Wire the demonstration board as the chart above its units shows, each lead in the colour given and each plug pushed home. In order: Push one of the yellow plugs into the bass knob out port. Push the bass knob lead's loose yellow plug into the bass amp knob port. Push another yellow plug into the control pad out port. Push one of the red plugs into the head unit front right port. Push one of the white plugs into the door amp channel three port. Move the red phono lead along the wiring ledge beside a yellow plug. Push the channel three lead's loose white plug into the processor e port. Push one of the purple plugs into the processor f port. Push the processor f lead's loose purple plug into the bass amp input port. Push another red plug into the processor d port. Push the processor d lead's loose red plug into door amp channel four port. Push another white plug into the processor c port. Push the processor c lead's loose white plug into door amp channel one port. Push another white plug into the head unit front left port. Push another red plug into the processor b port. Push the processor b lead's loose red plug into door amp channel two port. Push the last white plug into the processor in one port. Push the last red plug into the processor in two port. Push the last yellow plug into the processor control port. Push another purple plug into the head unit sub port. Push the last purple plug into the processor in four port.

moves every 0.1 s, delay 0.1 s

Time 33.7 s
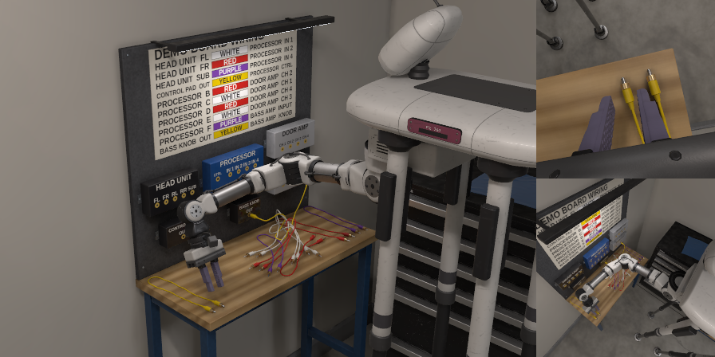C522 R465767695531591471431500428026e522698759

R502516500500496500500
R502515499500497500500
R501512499500497500500
R500510500
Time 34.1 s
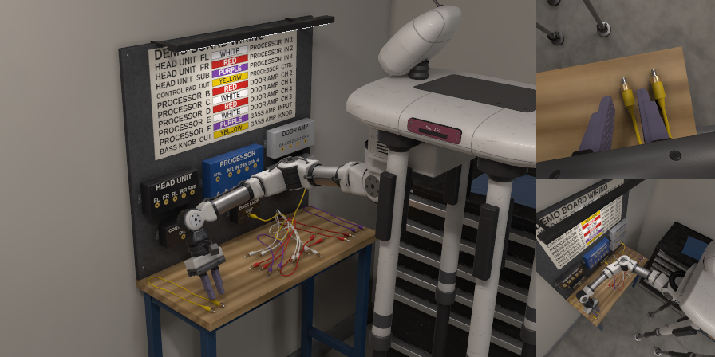C522 R466774694532591473435500424026e522701757

R500509500
R500509500
R500508500e499501499
R500507500
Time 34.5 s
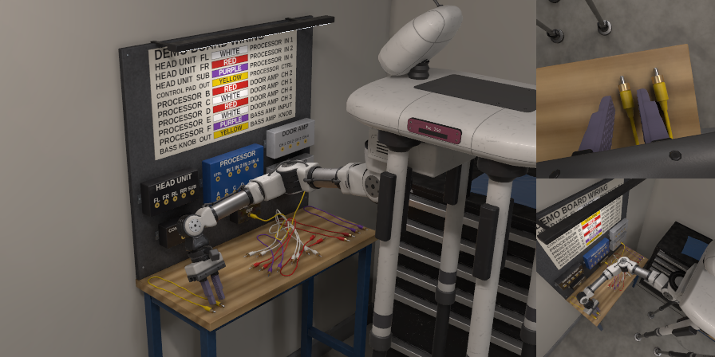C522 R466778694533591473436500423026e521704756

hold
hold
R500503500
R500504500
hold
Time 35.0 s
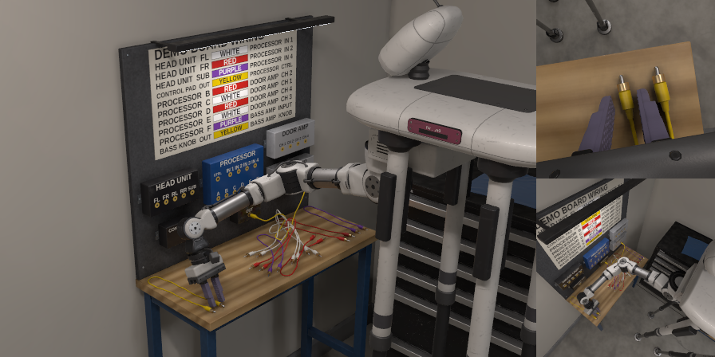C522 R466779694533591473436500423026e521704756

hold
R501502499
R501500499500500501474
hold
hold
